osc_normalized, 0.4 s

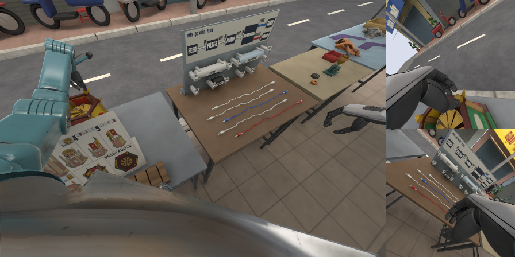R 520 -430 238, 3 -1 -100, 81 59 2, 21, tips 15 29 124, 24 65 125, 6 65 125. L 477 700 225, 0 0 -100, -10 -100 0, 17, tips 15 -30 125, 25 -62 126, 6 -63 125. Base. Head 15 56. Camera 108 19 647, 54 15 -83, 26 -97 0

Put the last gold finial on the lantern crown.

[0.000, 0.000, 0.000, 0.000, 0.000, 0.000, 0.54, 0.000, 0.000, 0.000, 0.000, 0.000, 0.000, 0.000, 0.000, 0.000, -0.001, -0.001, 0.126, 0.000, 0.000, 0.000, 0.60, 0.000, 0.000, 0.000, -0.007, -0.006, -0.001, 0.000, 0.000, 0.000, 0.000, 0.000, 0.000, 0.000, 0.000]
